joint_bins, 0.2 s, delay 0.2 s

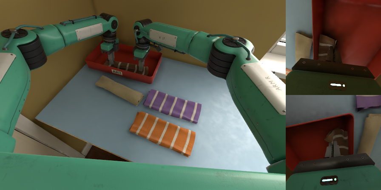R joints 84 -1 -97 48 -80 85 -26, 691 56 44, -16 5 -99, -95 27 17, 4. L joints 86 22 -100 53 96 -89 -75, 737 228 41, -18 6 -98, 95 -27 -19, 5. Torso joints 554. Base. Head 4 54. Camera 130 6 575, 58 4 -81, 7 -100 0

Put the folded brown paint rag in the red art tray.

128 125 124 120 121 122 125 9 126 125 131 121 124 138 125 10 128 128 128 128 128 128
